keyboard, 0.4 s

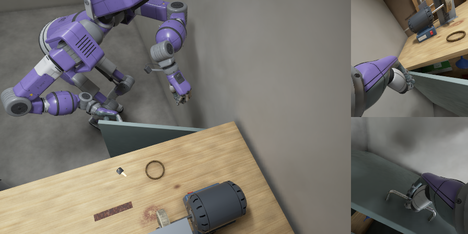R -161 1072 486, 37 21 -91, 93 0 38, 7, tips 15 36 124, 21 58 125, 4 58 125, -13 54 122. L 122 803 519, 12 99 -12, -70 17 69, 0, tips 13 -40 123, 22 -48 125, 4 -50 125, -12 -51 122. Camera 1712, 12 87 48, 99 -13 0

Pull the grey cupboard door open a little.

R> d3 f2 s43 x6 thumb 0 -3 0 index 0 -6 0 middle 0 -6 0 ring 0 -2 0
